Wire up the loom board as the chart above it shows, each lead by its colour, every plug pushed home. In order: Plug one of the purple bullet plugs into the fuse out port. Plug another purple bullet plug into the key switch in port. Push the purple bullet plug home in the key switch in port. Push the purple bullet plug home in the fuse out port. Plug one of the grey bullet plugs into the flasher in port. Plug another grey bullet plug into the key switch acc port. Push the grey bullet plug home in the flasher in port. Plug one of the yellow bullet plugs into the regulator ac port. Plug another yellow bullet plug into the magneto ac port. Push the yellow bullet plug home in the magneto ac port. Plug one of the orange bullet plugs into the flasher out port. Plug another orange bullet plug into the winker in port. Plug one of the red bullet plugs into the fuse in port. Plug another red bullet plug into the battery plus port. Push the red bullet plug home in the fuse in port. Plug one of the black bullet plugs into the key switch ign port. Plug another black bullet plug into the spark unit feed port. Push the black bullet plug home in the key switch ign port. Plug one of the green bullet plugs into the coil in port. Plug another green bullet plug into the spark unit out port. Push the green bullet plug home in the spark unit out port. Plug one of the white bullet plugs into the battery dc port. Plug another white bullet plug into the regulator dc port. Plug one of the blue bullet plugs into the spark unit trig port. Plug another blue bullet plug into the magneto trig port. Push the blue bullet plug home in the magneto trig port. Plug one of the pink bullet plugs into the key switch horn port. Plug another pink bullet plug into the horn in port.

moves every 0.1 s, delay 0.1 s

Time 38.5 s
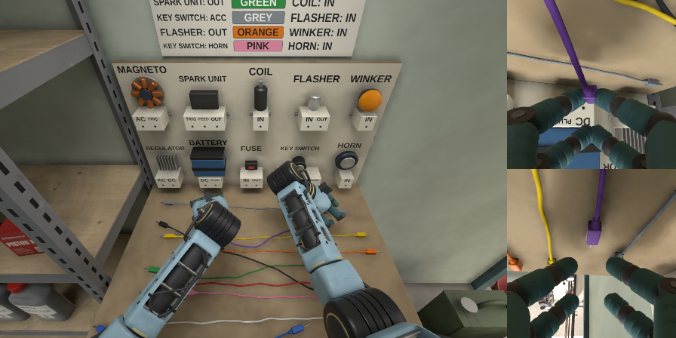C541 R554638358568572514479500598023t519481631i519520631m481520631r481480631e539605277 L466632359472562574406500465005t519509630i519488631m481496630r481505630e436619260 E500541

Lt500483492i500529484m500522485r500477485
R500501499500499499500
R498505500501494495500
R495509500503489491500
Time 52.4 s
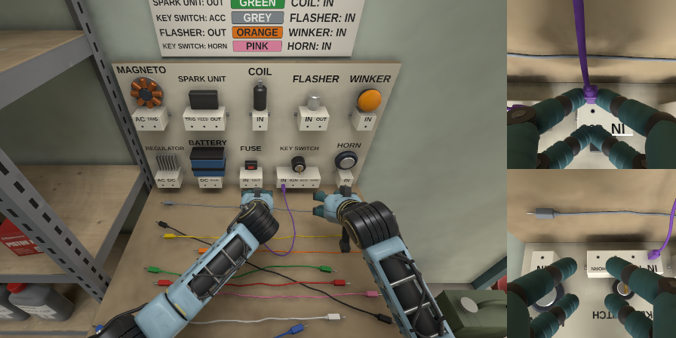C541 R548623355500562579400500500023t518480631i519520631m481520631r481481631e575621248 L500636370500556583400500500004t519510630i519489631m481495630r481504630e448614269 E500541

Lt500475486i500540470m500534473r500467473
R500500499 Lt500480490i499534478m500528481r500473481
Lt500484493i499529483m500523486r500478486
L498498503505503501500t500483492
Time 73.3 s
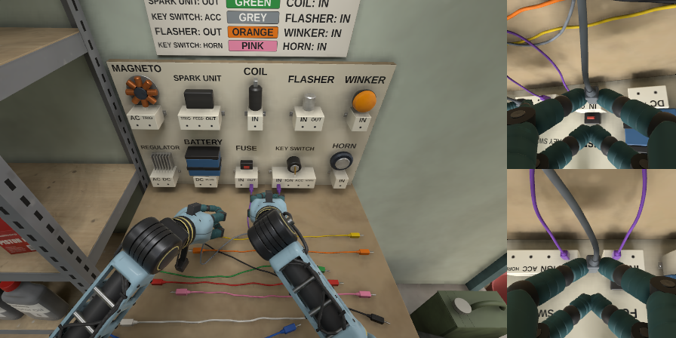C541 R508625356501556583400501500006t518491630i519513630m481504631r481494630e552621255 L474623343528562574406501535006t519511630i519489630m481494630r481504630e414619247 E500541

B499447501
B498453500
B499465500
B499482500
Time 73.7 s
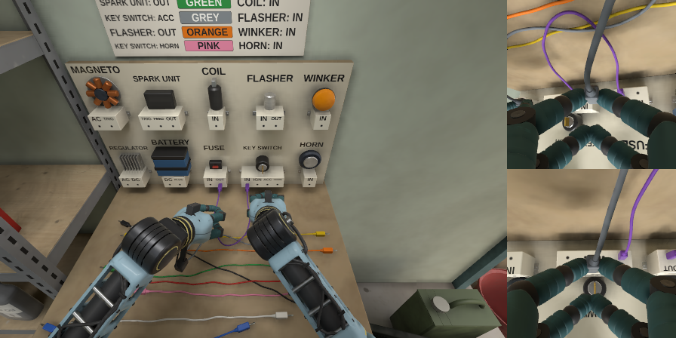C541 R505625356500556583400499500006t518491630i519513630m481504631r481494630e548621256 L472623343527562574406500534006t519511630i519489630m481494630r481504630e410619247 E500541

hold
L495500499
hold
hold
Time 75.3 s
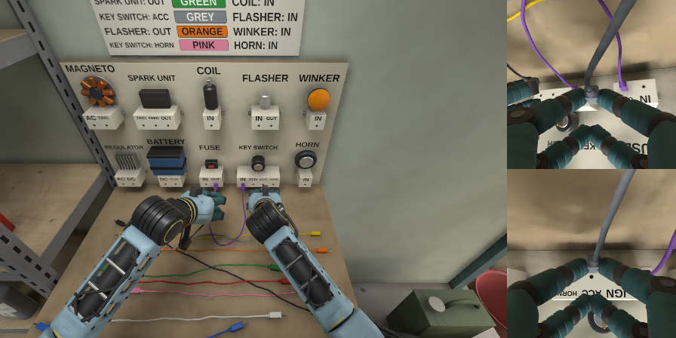C541 R505635370500556583400500500005t518491630i519512630m481504630r481495630e550618263 L472623355527562574406500535006t519511630i519489630m481494630r481504630e416617255 E500541

Rt500531478i500455460m500457456r500542459 Lt500483492i500526485m500526483r500474482
Rt500526483i500460468m500461465r500537468 Lt500485493i500524486m500524485r500476484
Rt500521488i500465476m500467474r500531476
R501499500501499500500t500516492i500473484m500474482r500524484
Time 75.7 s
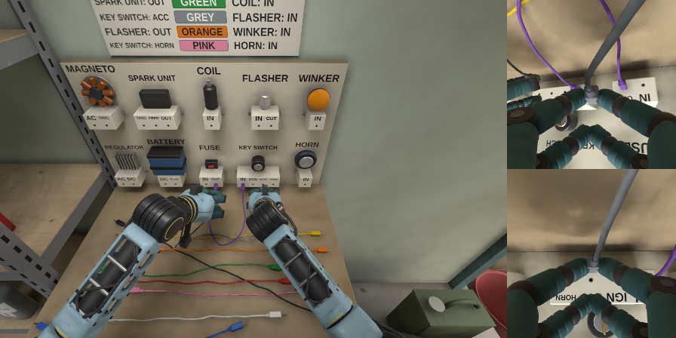C541 R505636372500556583400500500005t518491630i519512630m481504630r481495630e549617264 L472622356527562574406500534006t519511630i519489630m481494630r481504630e417617257 E500541

R502497505508493499500t500515493i500474485m500475483r500523485
R503495510514488498500
R503496513513489498500t500518491i500471483m500472481r500526483
R502497513t500522488i500467478m500468476r500531478 L501499499
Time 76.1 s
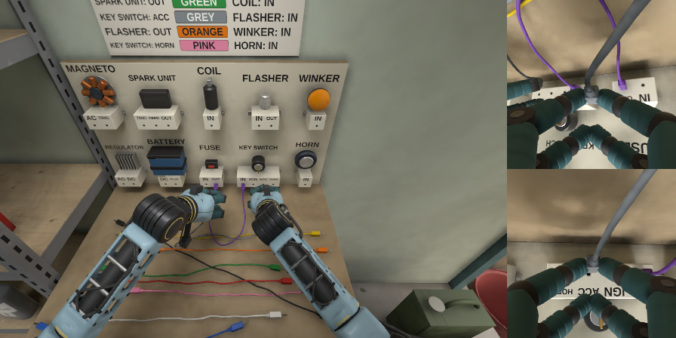C541 R506635374494547588400502492006t518490630i519512630m481504630r481494630e552618264 L472622356527562574406500534006t519511630i519489630m481494630r481504630e417617257 E500541

R501498511t500521488r500530478
R500499509t500516492i500474485m500475483r500524485
R500499507
R501498506
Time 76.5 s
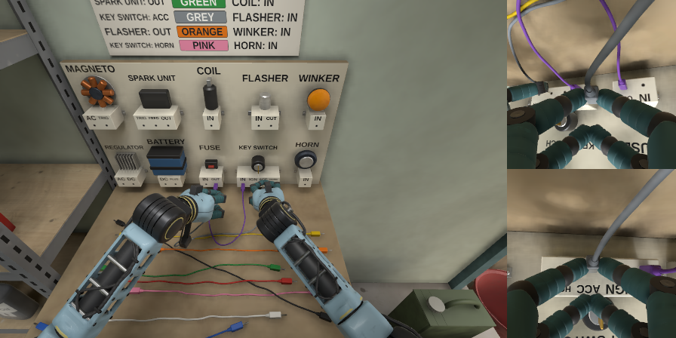C541 R505634378491544589401503488006t518491630i519512630m481504630r481494630e554617266 L472622356527562574406500534006t519511630i519489630m481494630r481504630e417617256 E500541

R501498505504502500500
R501497505507503501500
R500497503507503501500
Rt500520490i500469481m500470478r500529480
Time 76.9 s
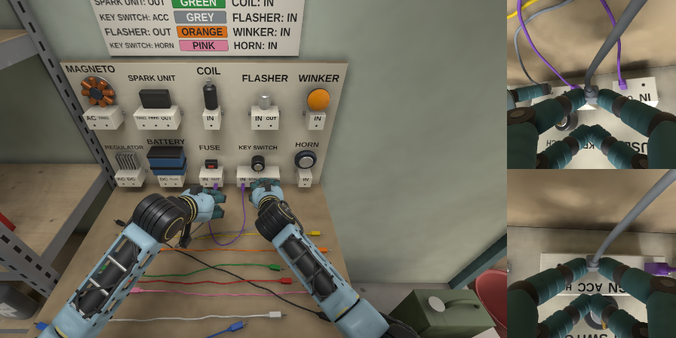C541 R506634381493540591400503491006t518491630i519512630m481504630r481494630e553616267 L472622356527562574406500534006t519511630i519489630m481494630r481504630e416617257 E500541

R501499502t500523487i500465476m500466473r500533475
Rt500526483i500461470m500462467r500537469
Rt500529481i500458465m500459462r500540464
Rt500533476i500454456m500456452r500543455
R502498502505503501500
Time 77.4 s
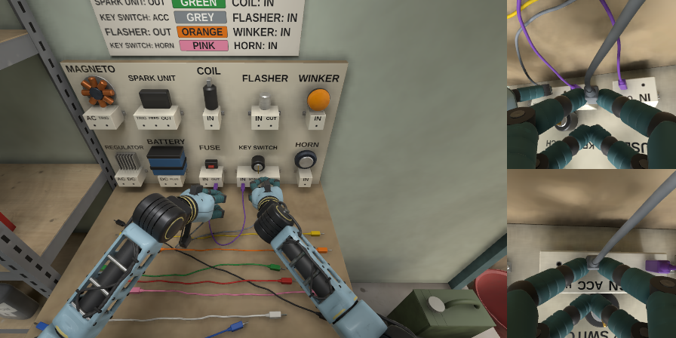C541 R506634381493538592400503492005t519491630i519512630m481504630r481495630e552616266 L472622356527562574406500534006t519511630i519489630m481494630r481504630e417617257 E500541

R502498504510506502500
R502498505511507503500
R501499506509505502500
R502499508506503501500
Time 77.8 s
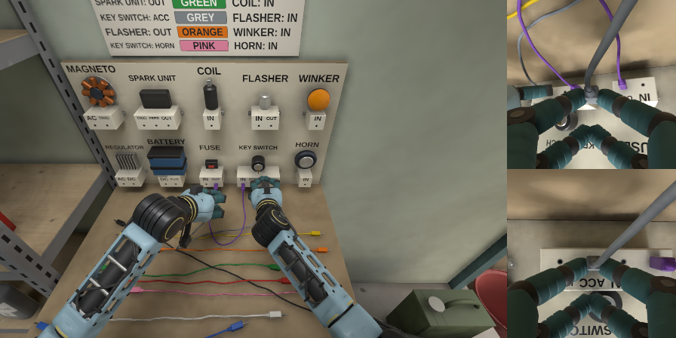C541 R506633382497531595400501497004t519491629i519512630m481504630r481495630e549617265 L472622356527562574406500534006t519511630i519489630m481494630r481504630e417617257 E500541

R503499510
R503499511
R502499509
R502499509t500532476i500454458
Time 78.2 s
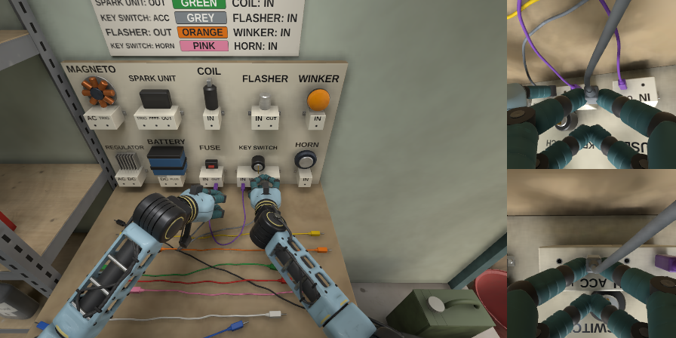C541 R506633384499527596400500499004t519492629i519512630m481504630r481495630e548616267 L472622356527562574406500534006t519511630i519489630m481494630r481504630e417617258 E500541

hold
hold
R502500506t499526483i500461471m500462467r500536469 L510489503501497500500
R501500503t500510496i500485493m500485492r500515492 L520475505501493500500
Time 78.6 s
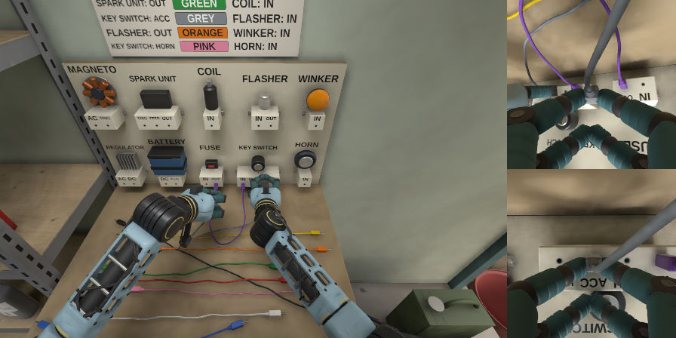C541 R506633385499527596400500499004t519492629i519512630m481504630r481495630e547616268 L472622357527562574406500534006t519511630i519489630m481494630r481504630e417617258 E500541

R501499502501500500500t500499500i500501500m500501500r500499500 L534458507502489499500
R501499500500500500500t500497500i500503500m500503500r500497500 L543447509503486499500e553492536
R500499499t500495500i500505500m500505500r500495500 L548438509503484499500
R500497496t500491501i500508500m500512500r500490500 L550435508504483500500
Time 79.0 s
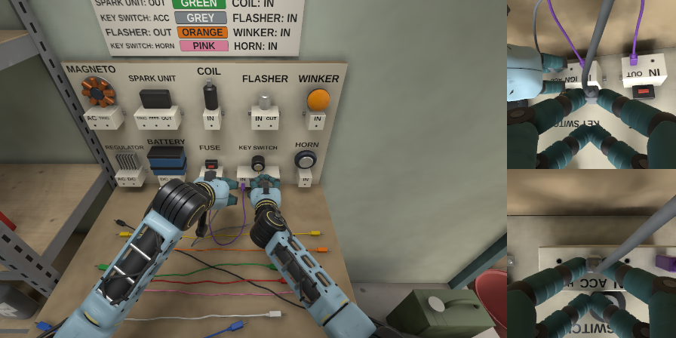C541 R506633384499527596400500499009t519489629i519515630m481506631r481492630e548616266 L481610358519560578403500524006t519511630i519489630m481494630r481504630e428616265 E500541

R500490486495500500500t500490502i500508501m500513500r500490501 L548435512504484500500
R502482475489501500500t500495501i500502501 L544440519504486500500
R505475461480501500500 L530457526502490500500
R510473452475500500500m500502500r500498500 L516476529t500481490i500529482m500529480r500471479
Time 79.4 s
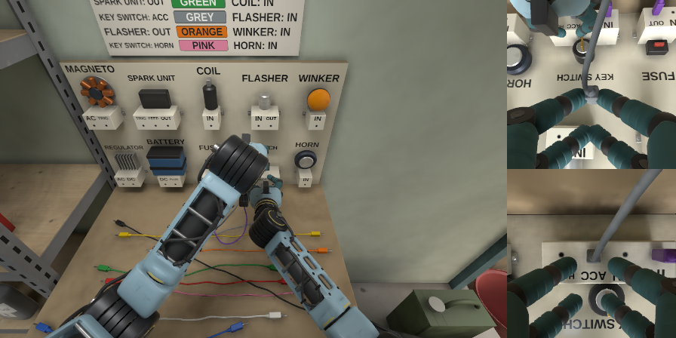C541 R506631380500532595400500500026t519480631i519522631m481518631r481483631e548617264 L497588363503557582400500504006t519511630i519489630m481494630r481504630e449605280 E500541

R525478452477499500500 L504491521t500477487i500534477m500533475r500466473
R543485459483499500500i500499500r500499500 L499497511t500474485i500538472m500537470r500463468
R558492468489500500500 L498500503501501499500t500471481i500541466m500540464r500460462
R563496474493501500500 Lt500476486i500536474m500535472r500464470
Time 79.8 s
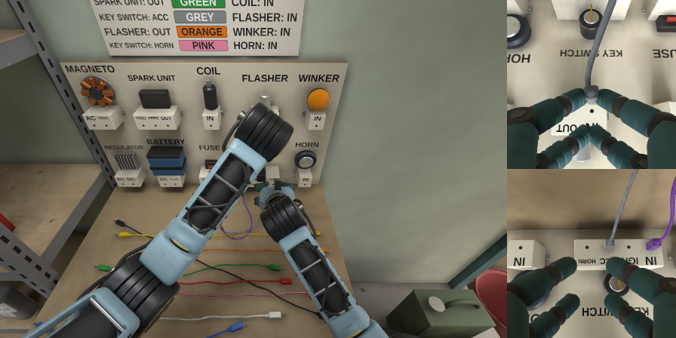C541 R514623364499555583400500499024t519480631i519520631m481520631r481481631e553620258 L501582371499556583400499499005t519511629i519489630m481494630r481504630e455596285 E500541

R555498480495501500500 Lt500481490i500530482m500529480r500471479
R541498486 Lt500485493i500524486m500524485r500476484
R524499492
R510499496
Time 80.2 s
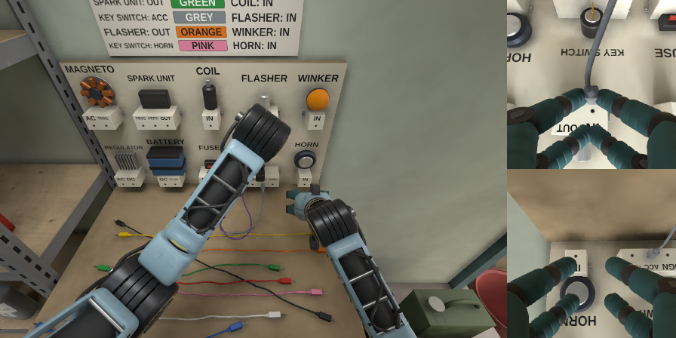C541 R533622357499561579400499500023t519480631i519520631m481520631r481481631e565622252 L501582372500556583400500500006t519511629i519489630m481494630r481504630e454597285 E500541

hold
hold
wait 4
L498499498
hold
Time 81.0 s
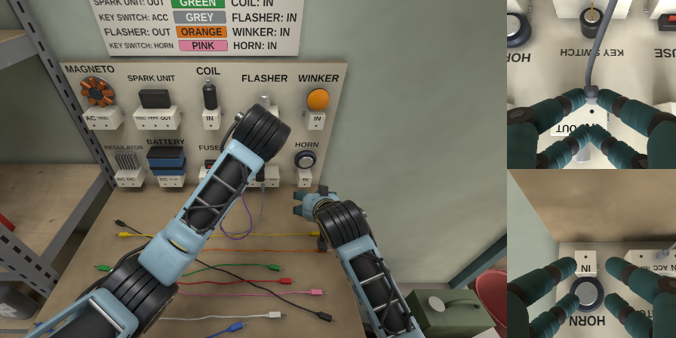C541 R536622356500561579400500500023t519480631i519520631m481520631r481481631e567622251 L501582372500556583400500500006t519511630i519489630m481494630r481504630e454597285 E500541

R499499499
hold
hold
L500497505507506501500
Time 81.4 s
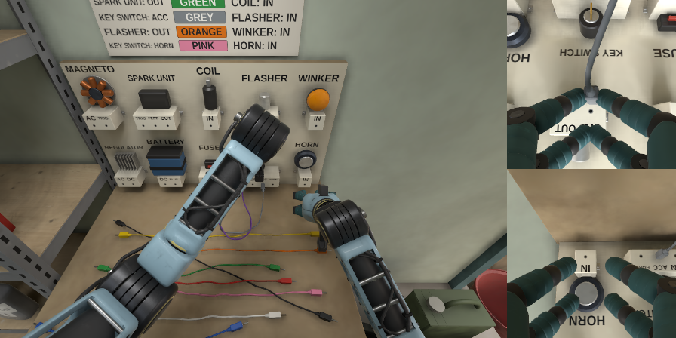C541 R536622356500561579400500500023t519480631i519520631m481520631r481481631e567622251 L500582371500556583400500500006t519511630i519489630m481494630r481504630e454597285 E500541

L500495511513512503500
L499496515512512503500
L499498514507507501500t500481490i500530482m500529480r500471479
L500499511t500478488i500534477m500533475r500466474
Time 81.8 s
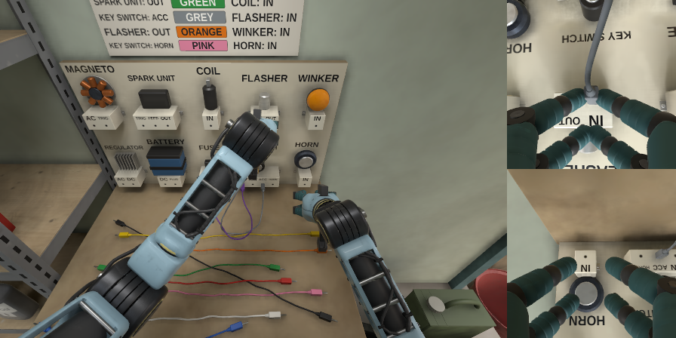C541 R536622356500561579400500500023t519480631i519520631m481520631r481481631e567622251 L501581376508546588401497511006t519511630i519489630m481494630r481504630e450599285 E500541

R500500499 L500499508t500483491i500528483m500527482r500472481
L500499506t500485493i500525486m500524485r500476484
L499499506501500500500
L499498506504498500500
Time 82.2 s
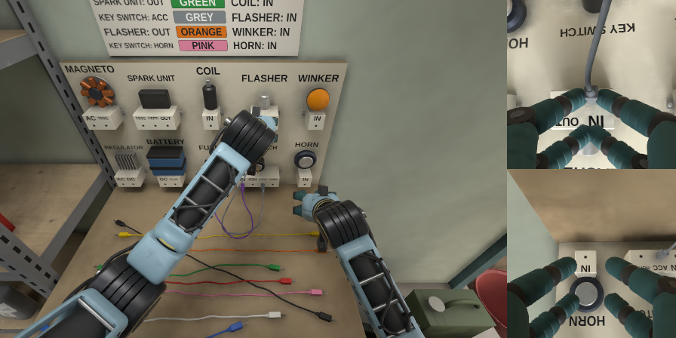C541 R536623356500561579400500500023t519480631i519520631m481520631r481481631e567622251 L501581379509545589401497512006t518511630i519489630m481494630r481504630e449598286 E500541

L499497505507497499500
hold
L499499502504499499500t500481490i499530482m500529480r500471479
Lt500478488i500534477m500533475r500466474
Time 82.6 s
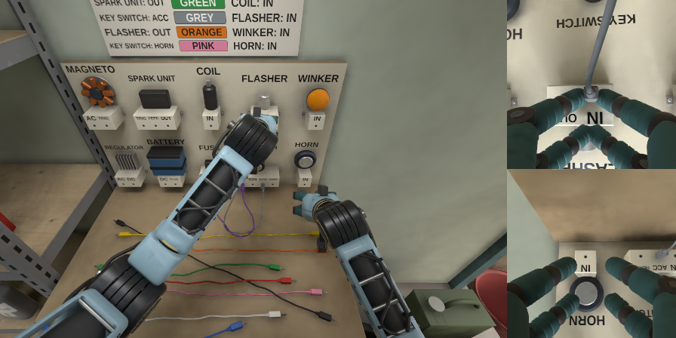C541 R536622356500561579400500500023t519480631i519520631m481520631r481481631e567622252 L501580381507540591400497509006t519511630i519489630m481494630r481504630e449598286 E500541

Lt500475485i500538472m500537470r500463468
Lt500472482i500541466m500540464r500460462
L498500502502499500500t500468477i500545457m500544455r500456453
L498499504506496499500
L497499505511493497500r500457453
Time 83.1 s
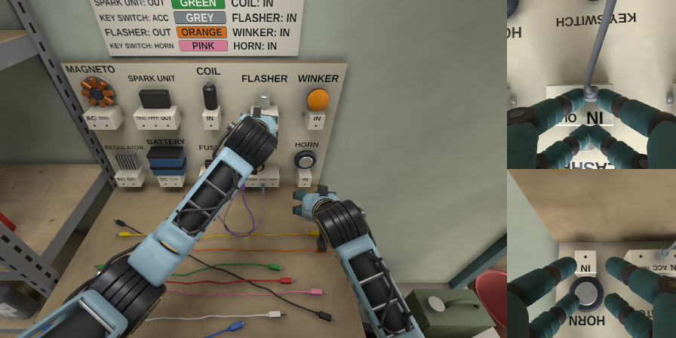C541 R536622356500561579400500500023t519480631i519520631m481520631r481481631e567622252 L501580381507539592400497509005t519510629i519489630m481494630r481503630e449599286 E500541

L497499507511492497500
L497501507509494497500
L496501510
L495502513
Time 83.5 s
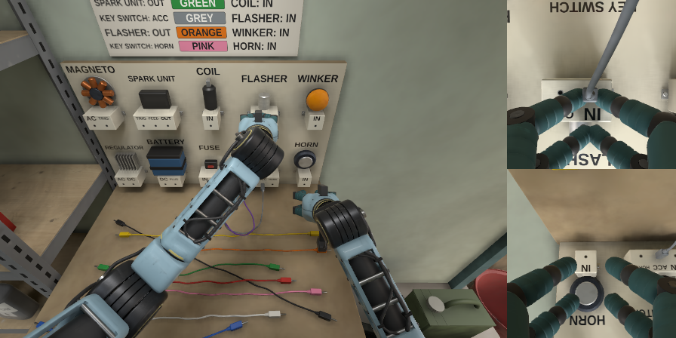C541 R536622357500561579400500500023t519480631i519520631m481520631r481481631e566623252 L500580382501529596400500502004t519509628i519489630m481494630r481503630e450600285 E500541

L495503515502499500500
L496503512
L496503507
L496503506
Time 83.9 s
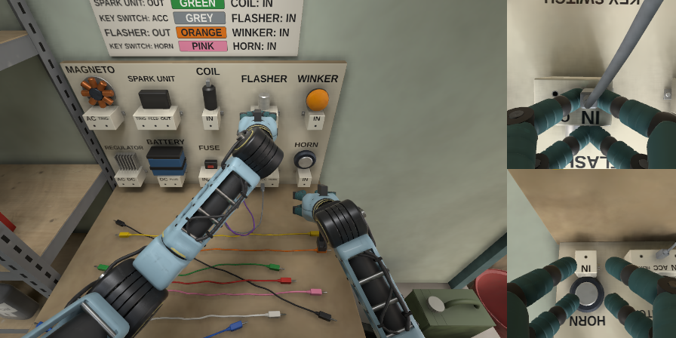C541 R536623357500561579400500500023t519480631i519520631m481520631r481481631e566622252 L500580385501526597400500501004t519509628i519488630m481494630r481503630e450600285 E500541

hold
hold
hold
hold
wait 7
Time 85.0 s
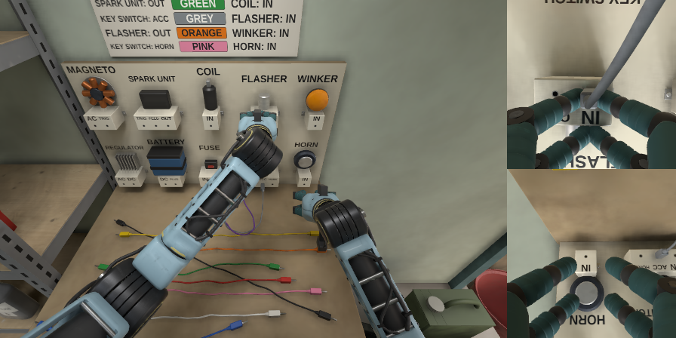C541 R536622357500561579400500500023t519480631i519520631m481520631r481481631e566623253 L500580386501526597400500501004t519509628i519488630m481494630r481503630e450600286 E500541

hold
hold
hold
hold
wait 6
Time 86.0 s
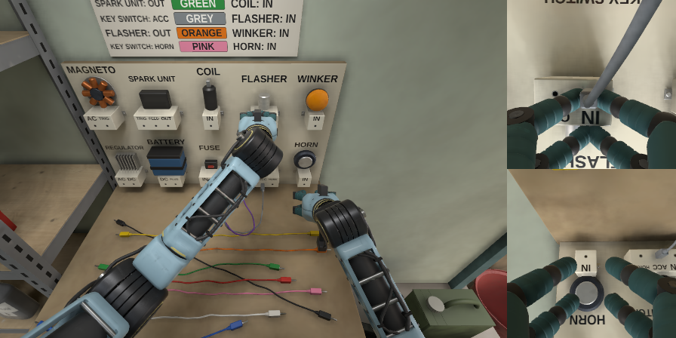C541 R536622357500561579400500500023t519480631i519520631m481520631r481481631e566623253 L500580386501526597400500501004t519509628i519488630m481494630r481503630e450600286 E500541

hold
hold
hold
hold
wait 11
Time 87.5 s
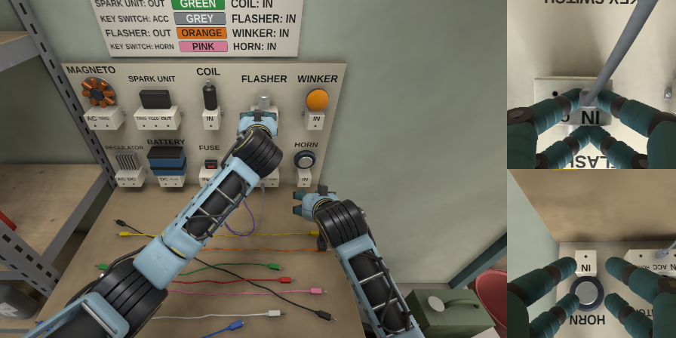C541 R536622357500561579400500500023t519480631i519520631m481520631r481481631e566623253 L500580386501526597400500501004t519509628i519488630m481494630r481503630e450600286 E500541

hold
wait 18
Lt500471480i500545460m500542458r500458456
L497502504t500485492i500526485m500525484r500475483
L498500502t500501500i500499500m500499500r500501500
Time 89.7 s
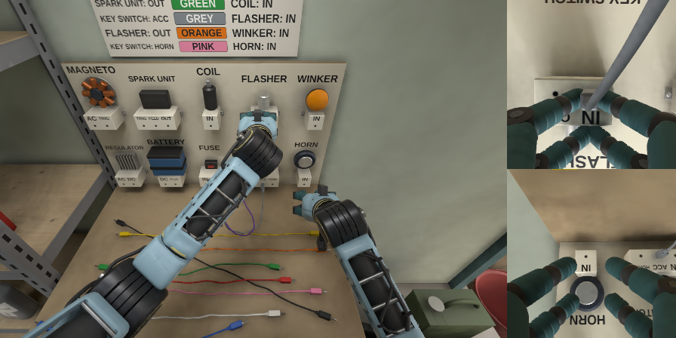C541 R536622357500561579400500500023t519480631i519520631m481520631r481481631e566623253 L500580386501526597400500501004t519509628i519489630m481494630r481503630e450600286 E500541

L499499501t500502500i500497500m500498500r500502500
L499498500t500502500i500496500m500497500r500503500
L500498498
L500498497
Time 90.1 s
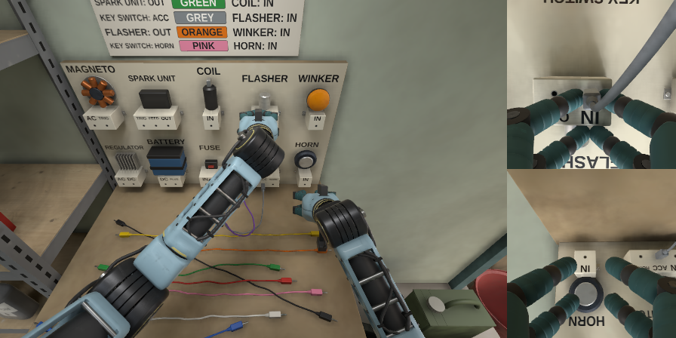C541 R536623356500561579400500500023t519480631i519520631m481520631r481481631e567622252 L500579385500526596400500500010t519513629i519486629m481491630r481506630e450599285 E500541

L500499494i500498501
L500501488
L500501476i500501501
L500500468i500502500
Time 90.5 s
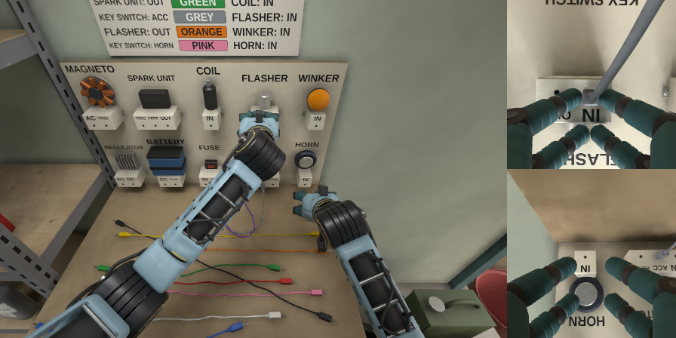C541 R536623356500561579400500500023t519480631i519520631m481520631r481481631e567622251 L501580382500526597400500500012t519513629i519484630m481491630r481507630e450600284 E500541

L499500473
Li500501500m500497500r500503500
Lt500501501i500499500m500494500r500508500
Lt500502502i500498501m500494501r500509501
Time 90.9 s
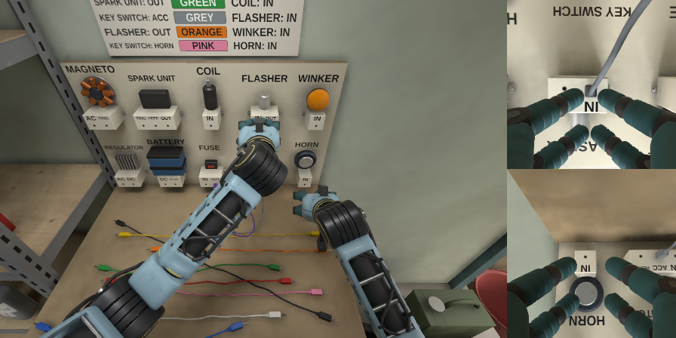C541 R536622356500561579400500500023t519480631i519520631m481520631r481481631e567622251 L501580375500526597400500500011t519513629i519486630m481489630r481508630e449604281 E500541

Lt500503502
hold
Lt500497501i500504500m500504500r500496500
L500499499m500505500
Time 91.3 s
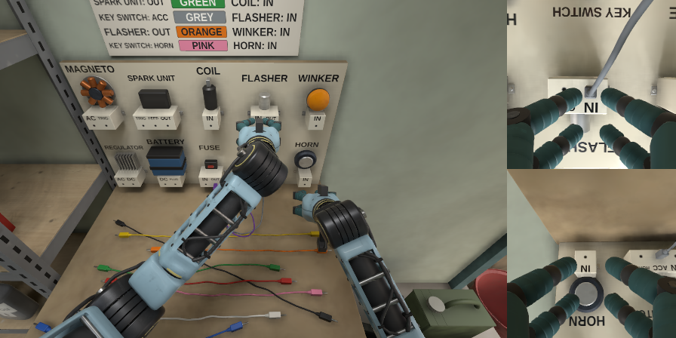C541 R536622356500561579400500500023t519480631i519520631m481520631r481481631e567622251 L501580375500526597400500500015t519515631i519484631m481485631r481516631e449604281 E500541

L500499500t500496500i500505500m500505500r500495500
L500499501t500496498i500505498m500505498r500495498
L499499503t500487494i500519491m500519491r500481491
L499500506t500496499i500506498m500506498r500494498
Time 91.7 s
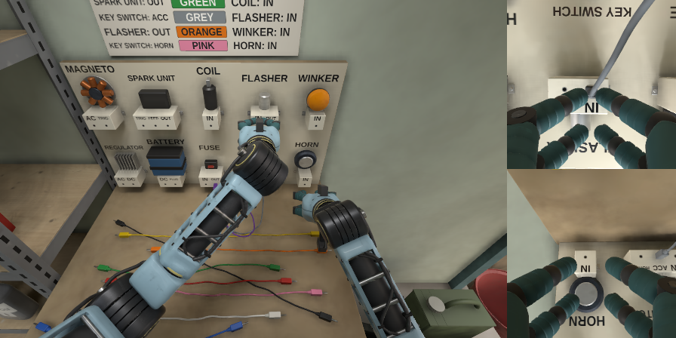C541 R536623356500561579400500500023t519480631i519520631m481520631r481481631e567622251 L501580375500526597400500500003t519510630i519490630m481491630r481509630e449604281 E500541

L499500509t500491496i500515493m500515493r500485493
L498501511t500494498i500510496m500510496r500490496
L498502514t500499500i500504499m500504499r500496499
L497503516r500497499
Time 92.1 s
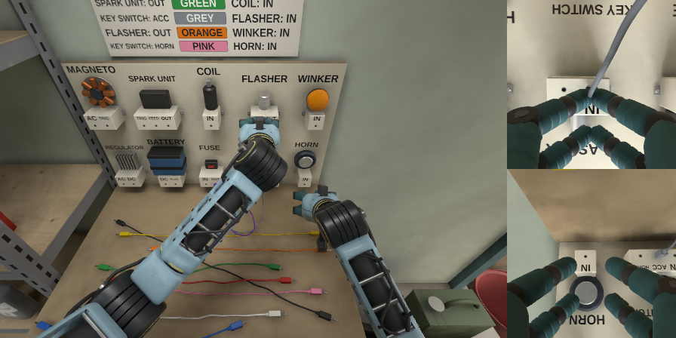C541 R536622357500561579400500500023t519480631i519520631m481520631r481481631e567623252 L501580378500526597400500500000t519507629i519493629m481494629r481506629e449603283 E500541

L497504517
L497503514
Lt499498500r500496498
Lt499496499i500506498m500506497r500494497
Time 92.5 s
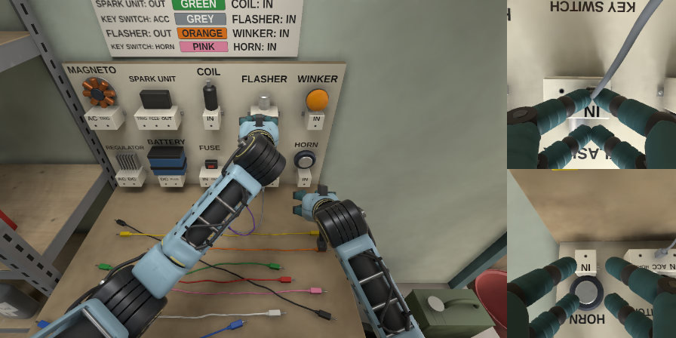C541 R536622357500561579400500500023t519480631i519520631m481520631r481481631e566623253 L501580381500526596400500500001t519509630i519492629m481494630r481506630e449602285 E500541

Lt500495499i500507498m500507497r500493497
Lt500494498i500509497m500508496r500492496
Lm500508496
L497503506t500498499i500504499m500503498r500497498
L498502504t500505500i500495501m500494500r500506500
L498501502t500510501i500489502m500487501r500513501
L498500500t500511502i500488503r500512502
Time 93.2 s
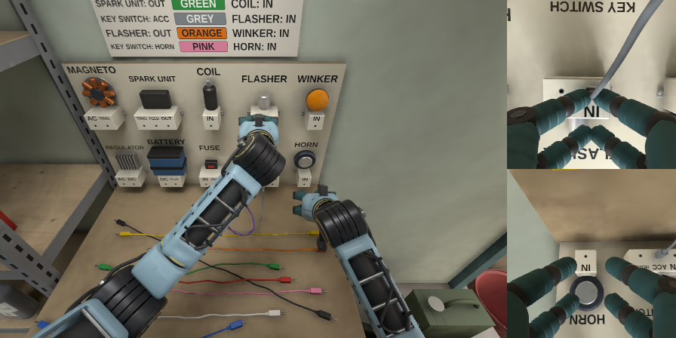C541 R536622357500561579400500500023t519480631i519520631m481520631r481481631e566623253 L500580381500527596400500500002t519510629i519491629m481493629r481507629e449602284 E500541

L499498497500500500500t500509501i500490502
L500495491499500500500t500503501i500495501m500496501
L500487481494500500500i500499500
L498480471487500500500
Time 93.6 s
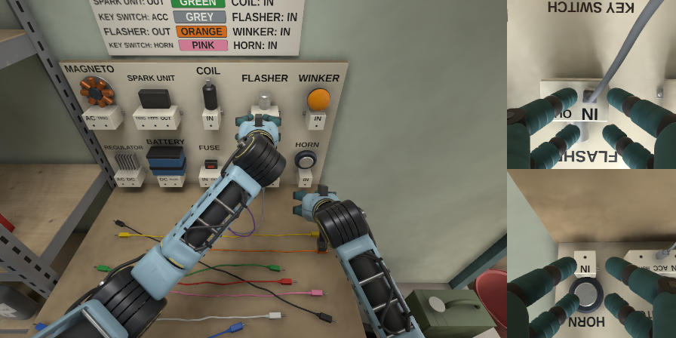C541 R536623356500561579400500500023t519480631i519520631m481520631r481481631e567622251 L500580379500527596400500500025t519521631i519480631m481482631r481518631e450602282 E500541

L489477459478500500500
L475481452473500501500
L455495459478500501500
L437510473486500500500
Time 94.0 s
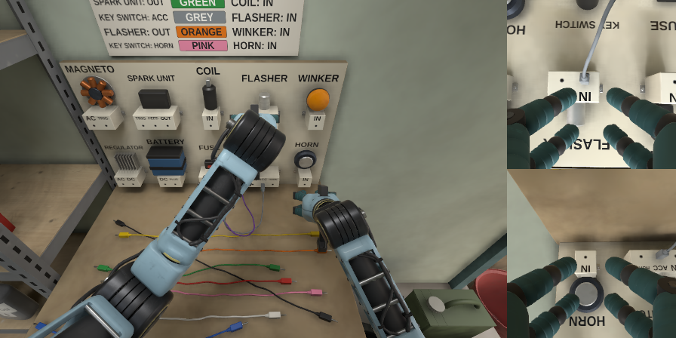C541 R536623356500561579400500500023t519480631i519520631m481520631r481481631e566622251 L497574367500547588400500500024t519520631i519480631m481481631r481519631e452600284 E500541

L425525485492500500500e461527481
L423534491e457531472
L429545492497499501500
L436553493
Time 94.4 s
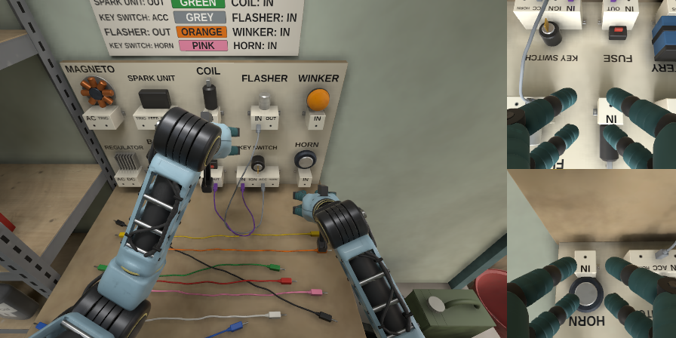C541 R536623356500561579400500500023t519480631i519520631m481520631r481481631e567622251 L474580360501558581400501501024t519520631i519480631m481481631r481519631e441607278 E500541

L442560493498499501500
L445563494498499501500
L447564494498499500500e468517449
L449563494498499500500e473512451
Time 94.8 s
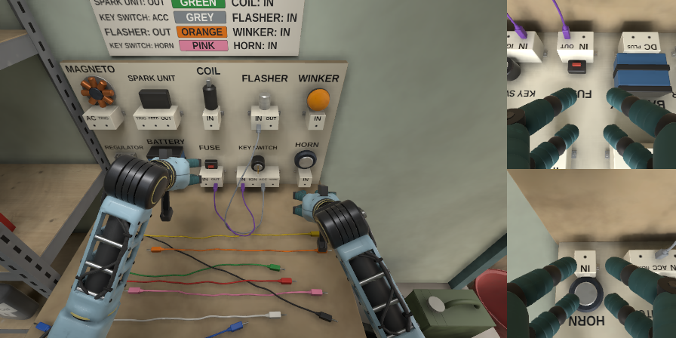C541 R536622356500561579400500500023t519480631i519520631m481520631r481481631e567622251 L453600358501560580400500501024t519520631i519480631m481481631r481519631e426617262 E500541

L458553495
L469539496
L482522497
hold
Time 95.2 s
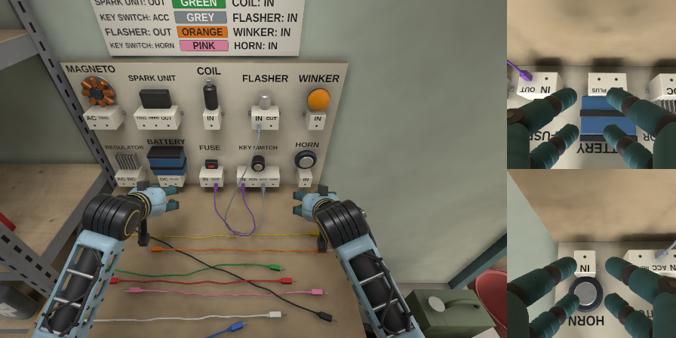C541 R536622356500561579400500500023t519480631i519520631m481520631r481481631e567622251 L438620356500561579400500500024t519520631i519480631m481481631r481519631e418620247 E500541

hold
L501500499
hold
hold
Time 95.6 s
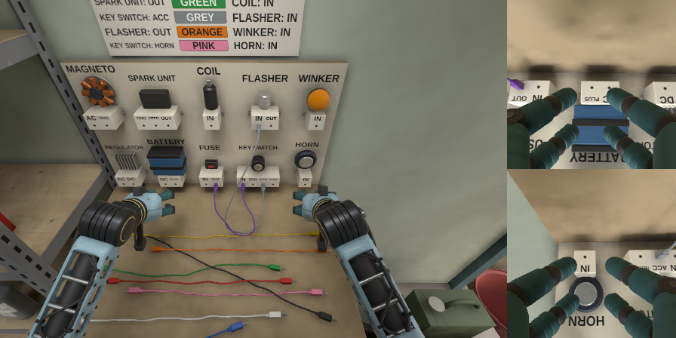C541 R536623356500561579400500500023t519480631i519520631m481520631r481481631e567622251 L435622356500561579400500500024t519520631i519480631m481481631r481519631e417621245 E500541

hold
L501499499
hold
hold
L501499499
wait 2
R500497499 L500498499
R500491499e496492501 L500492499e501492502
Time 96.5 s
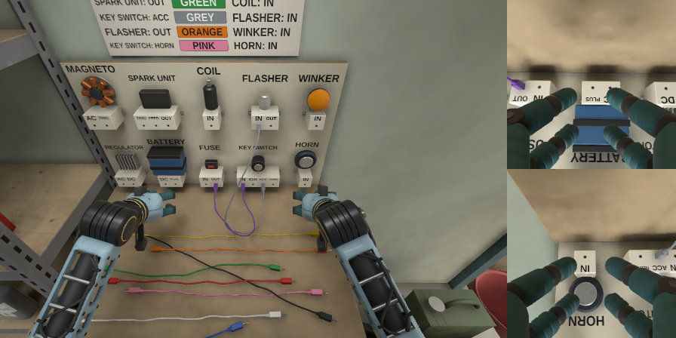C541 R536622356500561579400500500023t519480631i519520631m481520631r481481631e567622251 L436622356500561579400500500024t519520631i519480631m481481631r481519631e417621245 E500541

R500482499e496484501 L500482499e501483502
R501474499e497476502 L501473499e501476503
R501470499e499474503 L501469499e500474504
R501470499e499474503 L501470499e500474504
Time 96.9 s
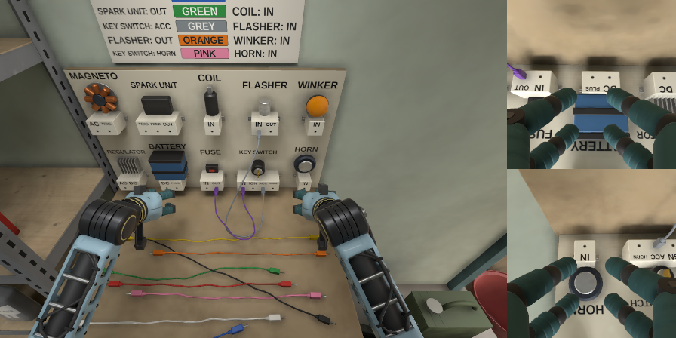C541 R536621356500561579400500500023t519480631i519520631m481520631r481481631e566624251 L436621356500561579400500500024t519520631i519480631m481481631r481519631e417622246 E500541

R500473499e500474502 L500473499e500475502
R500475499e500475501 L500475499e501475501
R500476499e500475501 L500476499e501475501
R500480499e500476499 L500480499e501476499
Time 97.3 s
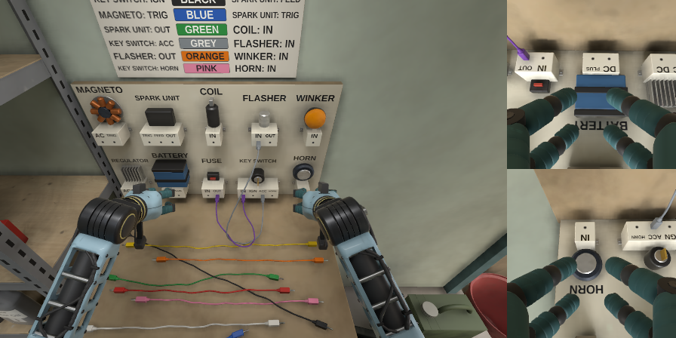C541 R536621356500561579400500500023t519480631i519520631m481520631r481481631e566623252 L436621356500561579400500500024t519520631i519480631m481481631r481519631e417622246 E500541

R501488499e500482498 L500487499e501482498
hold
hold
R500499499 L501500499
